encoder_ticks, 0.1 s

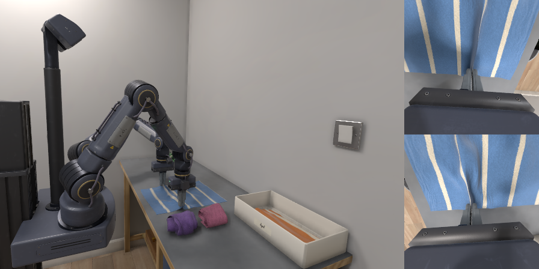R joints -21 36 -12 107 -19 43 -66, 439 -140 787, 0 0 -100, 100 2 0, 2. L joints 26 51 55 108 -66 69 -26, 432 122 787, 0 0 -100, -100 -1 0, 2. Torso joints 409. Base. Camera 83 -1029 1231, 44 89 -14, 90 -44 4
1815,2458,1913,3269,1830,2532,1301,2,2342,2629,2679,3278,1299,2838,1748,2,409,0,0,2048

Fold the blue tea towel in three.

1818,2452,1921,3228,1837,2577,1289,2,2334,2620,2689,3237,1326,2865,1719,2,409,0,0,2048
